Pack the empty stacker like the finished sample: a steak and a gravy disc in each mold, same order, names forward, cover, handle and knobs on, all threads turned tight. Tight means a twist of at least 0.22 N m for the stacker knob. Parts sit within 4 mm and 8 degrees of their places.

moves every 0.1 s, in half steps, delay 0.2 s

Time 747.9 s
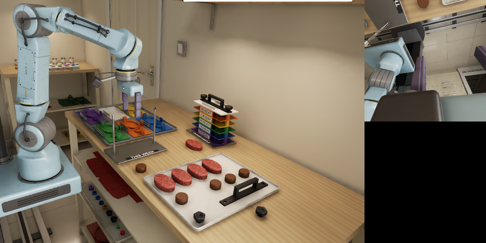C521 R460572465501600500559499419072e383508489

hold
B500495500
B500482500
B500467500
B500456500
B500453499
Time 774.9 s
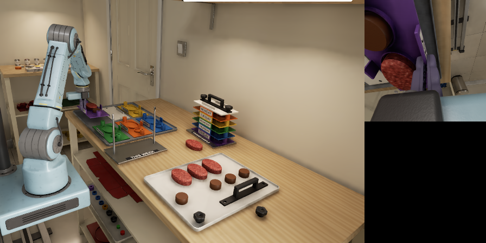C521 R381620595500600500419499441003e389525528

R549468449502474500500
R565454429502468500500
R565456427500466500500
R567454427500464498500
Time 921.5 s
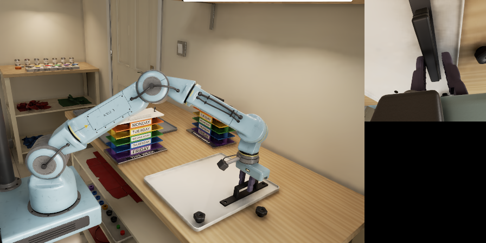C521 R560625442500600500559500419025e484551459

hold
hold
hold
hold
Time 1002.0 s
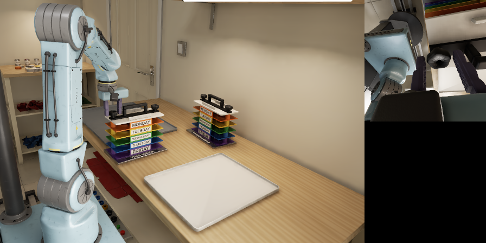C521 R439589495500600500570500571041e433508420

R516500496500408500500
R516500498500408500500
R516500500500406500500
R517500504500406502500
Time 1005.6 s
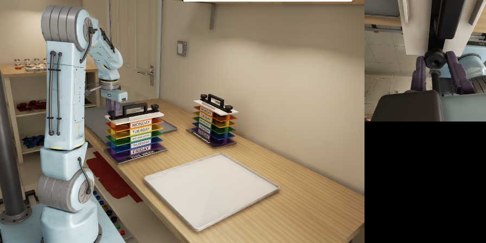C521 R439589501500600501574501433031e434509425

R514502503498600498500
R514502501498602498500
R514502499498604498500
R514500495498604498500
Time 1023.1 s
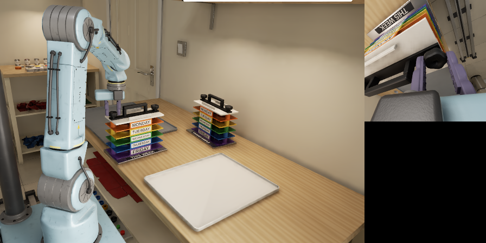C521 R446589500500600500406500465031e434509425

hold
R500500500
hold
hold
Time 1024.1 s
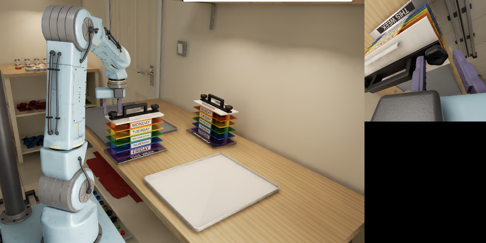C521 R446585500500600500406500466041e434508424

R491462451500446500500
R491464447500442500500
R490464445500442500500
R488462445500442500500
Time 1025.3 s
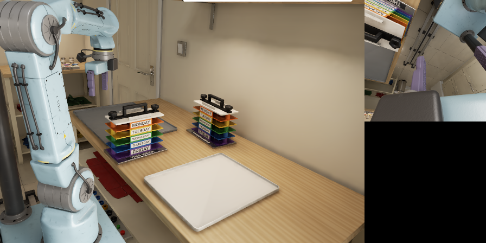C521 R442558472500600500478500402072e427508393

hold
hold
hold
hold
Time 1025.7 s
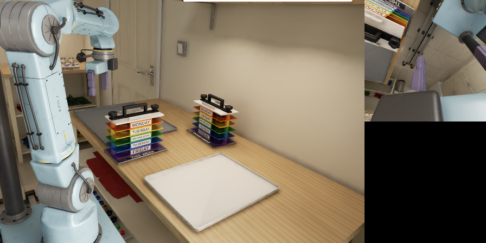C521 R442558472500600500478500402072e427508393

hold
hold
hold
hold
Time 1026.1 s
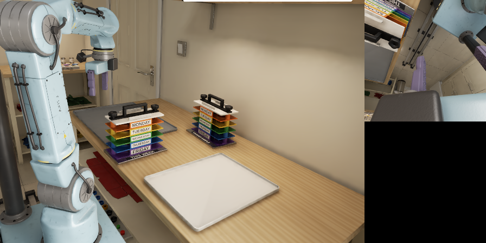C521 R442558472500600500478500402072e427508393

done
